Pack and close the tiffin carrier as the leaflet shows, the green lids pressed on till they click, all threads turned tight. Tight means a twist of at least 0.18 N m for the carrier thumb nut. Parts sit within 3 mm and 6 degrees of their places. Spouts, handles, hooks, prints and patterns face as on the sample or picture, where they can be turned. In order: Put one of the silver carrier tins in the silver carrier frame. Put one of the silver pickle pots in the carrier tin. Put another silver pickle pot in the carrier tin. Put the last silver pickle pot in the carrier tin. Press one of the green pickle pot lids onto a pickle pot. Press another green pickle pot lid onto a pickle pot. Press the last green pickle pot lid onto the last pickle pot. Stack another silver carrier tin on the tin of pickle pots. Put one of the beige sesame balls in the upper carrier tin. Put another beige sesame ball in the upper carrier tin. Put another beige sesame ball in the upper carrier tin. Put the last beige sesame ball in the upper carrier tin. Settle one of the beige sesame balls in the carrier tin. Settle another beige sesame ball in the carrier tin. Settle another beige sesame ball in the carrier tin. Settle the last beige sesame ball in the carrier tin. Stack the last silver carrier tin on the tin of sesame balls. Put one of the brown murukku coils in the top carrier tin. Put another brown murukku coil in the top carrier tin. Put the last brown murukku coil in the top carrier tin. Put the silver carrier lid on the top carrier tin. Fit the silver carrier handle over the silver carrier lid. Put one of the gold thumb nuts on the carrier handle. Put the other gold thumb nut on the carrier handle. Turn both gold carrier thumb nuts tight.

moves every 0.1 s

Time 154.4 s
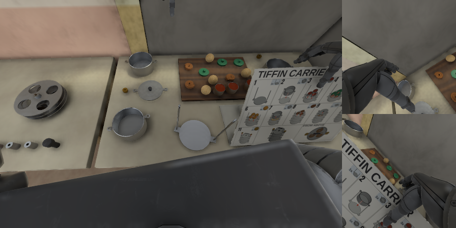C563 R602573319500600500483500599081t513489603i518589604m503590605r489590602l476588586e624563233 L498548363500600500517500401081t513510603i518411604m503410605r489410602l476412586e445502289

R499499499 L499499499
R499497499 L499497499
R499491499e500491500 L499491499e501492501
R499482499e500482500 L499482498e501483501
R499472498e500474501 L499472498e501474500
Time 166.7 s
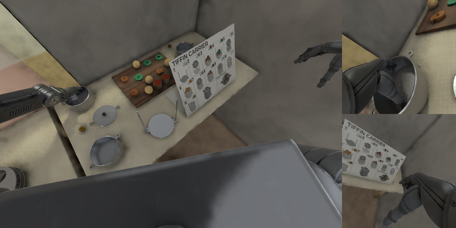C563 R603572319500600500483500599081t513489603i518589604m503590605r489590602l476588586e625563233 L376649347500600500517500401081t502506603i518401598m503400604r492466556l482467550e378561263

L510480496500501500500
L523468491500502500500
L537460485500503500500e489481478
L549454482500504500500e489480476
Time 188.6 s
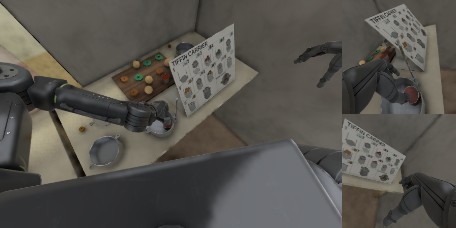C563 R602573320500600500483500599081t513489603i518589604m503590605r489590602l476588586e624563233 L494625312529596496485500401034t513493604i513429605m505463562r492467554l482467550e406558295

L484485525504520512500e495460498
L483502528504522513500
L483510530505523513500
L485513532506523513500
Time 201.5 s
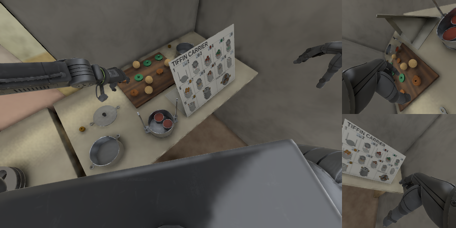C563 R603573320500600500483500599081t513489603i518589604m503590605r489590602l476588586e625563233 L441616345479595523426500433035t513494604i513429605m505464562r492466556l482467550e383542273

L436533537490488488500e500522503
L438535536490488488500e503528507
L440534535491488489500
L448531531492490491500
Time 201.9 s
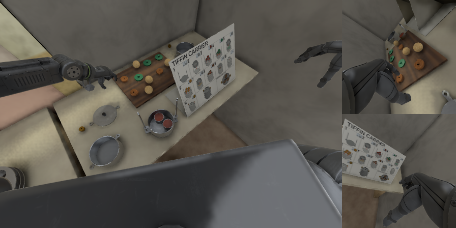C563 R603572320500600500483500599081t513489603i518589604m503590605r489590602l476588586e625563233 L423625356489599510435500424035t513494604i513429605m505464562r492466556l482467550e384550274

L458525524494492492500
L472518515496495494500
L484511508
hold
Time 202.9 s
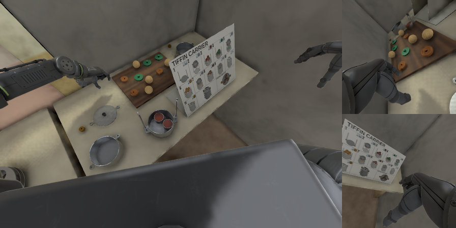C563 R603572319500600500483500599081t513489603i518589604m503590605r489590602l476588586e625563233 L411633363496600503440500420035t513494604i513429605m505464562r492466556l482467550e386559277

B501499493
B503498480
B506496464
B508495450
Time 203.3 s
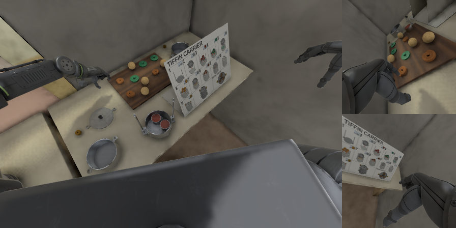C563 R603572320500600500483500599081t513489603i518589604m503590605r489590602l476588586e625563233 L412633363496600503440501420035t513494604i513429605m505464562r492466556l482467550e387560277

B509493440
B510492431
B511492426
B512492423
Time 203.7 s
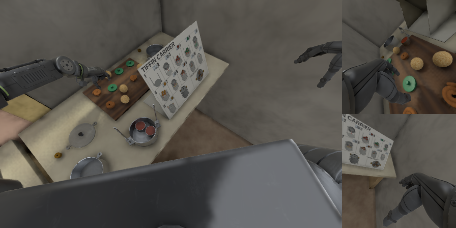C563 R603572319500600500483500599081t513489603i518589604m503590605r489590602l476588586e625563233 L412633363496600503440500420035t513494604i513429605m505464562r492466556l482467550e386559277

B511491424
B511491428
B509493435
B508494445
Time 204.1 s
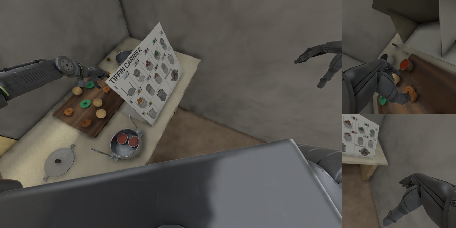C563 R603573319500600500483500599081t513489603i518589604m503590605r489590602l476588586e624563232 L411633363496600503440500420035t513494604i513429605m505464562r492466556l482467550e386559277

B506496458
B505497473
B502499487
hold
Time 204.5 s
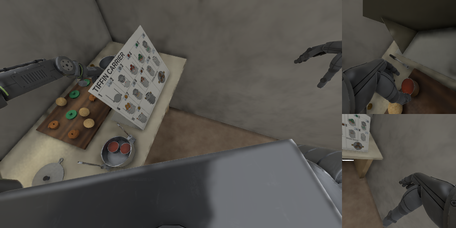C563 R602572319500600500483500599081t513489603i518589604m503590605r489590602l476588586e624563233 L411633363496600503440500420035t513494604i513429605m505464562r492466556l482467550e386559277

hold
hold
hold
hold
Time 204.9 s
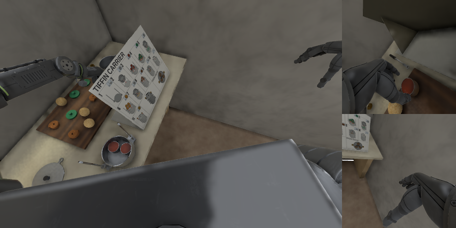C563 R603572319500600500483500599081t513489603i518589604m503590605r489590602l476588586e625563233 L412633363496600503440500420035t513494604i513429605m505464562r492466556l482467550e386559277

L500500500499498498500t500502500i500498500
L499500500498496496500t500503500i500496500
L498501501496493492500
L497502503495491489500i500498500
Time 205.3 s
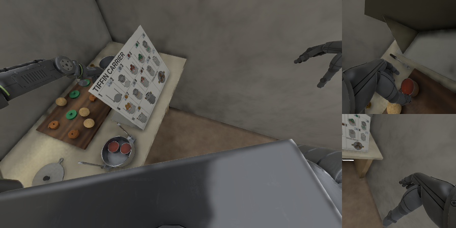C563 R603572319500600500483500599081t513489603i518589604m503590605r489590602l476588586e625563233 L411633363499600501443501418039t513496604i513425605m505464562r492466556l482467550e386560277

L497503504493489486500
L496503504492487485500
L496503504492486484500
L496503505492486484500
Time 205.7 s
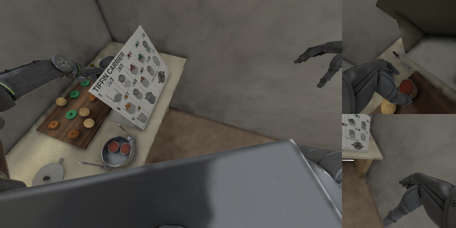C563 R603572319500600500483500599081t513489603i518589604m503590605r489590602l476588586e625563233 L411634364514599494454502411040t513497604i513425605m505464562r492466556l482467550e388564278

L497504504492486485500
L497504504493487486500
L498505502495491490500
L498506501497494493500
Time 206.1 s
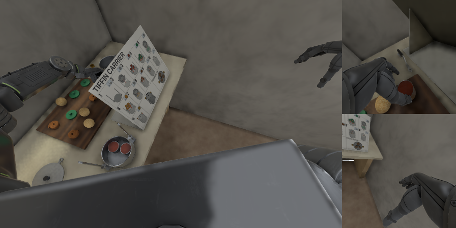C563 R603572319500600500483500599081t513489603i518589604m503590605r489590602l476588586e625563233 L411635366530595489466500406040t513497604i513425605m505464562r492466556l482467550e390568280

L498506500
L499506500499498498500
L500505499
hold
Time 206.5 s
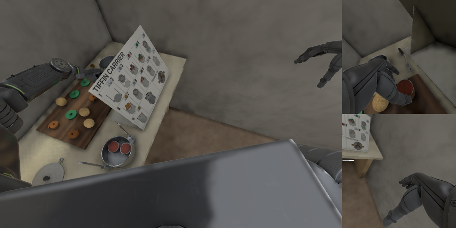C563 R603572319500600500483500599081t513489603i518589604m503590605r489590602l476588586e625563233 L410637366534593489469500405040t513497604i513425605m505464562r492466556l482467550e392570281

hold
hold
L500500499
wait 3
L499507499
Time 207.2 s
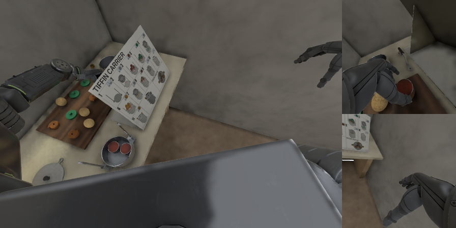C563 R603572319500600500483500599081t513489603i518589604m503590605r489590602l476588586e625563233 L411638366534593489469500405040t513497604i513425605m505464562r492466556l482467550e392570281

L499515499
L499521499501499499500
L499522499
L500516499
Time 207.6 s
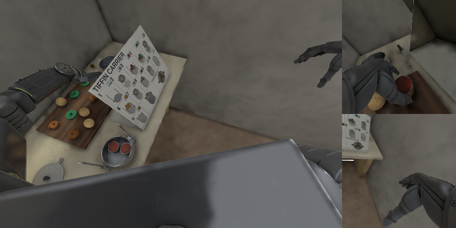C563 R603572319500600500483500599081t513489603i518589604m503590605r489590602l476588586e625563233 L410643366534593489470500405040t513497604i513425605m505464562r492466556l482467550e394574281

L500510498500500500500
L500503499
hold
hold
